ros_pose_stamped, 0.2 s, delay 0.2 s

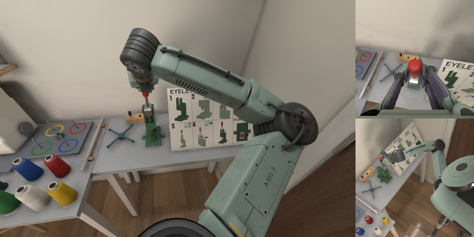R 727 119 314, 68 19 -70, 28 -96 1, 24. Base. Camera 240 -1 584, 75 -1 -66, -1 -100 0
pose: {position: {x: 0.7272, y: 0.1188, z: 0.3145}, orientation: {x: -0.914, y: -0.131, z: -0.381, w: 0.049}}
gripper: {position: 0.0237}
base: {forward: 0.0000, left: 0.0000, turn_left: 0.000}

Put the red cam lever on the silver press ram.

gripper: {position: 0.0433}
base: {forward: -0.0001, left: 0.0002, turn_left: 0.000}
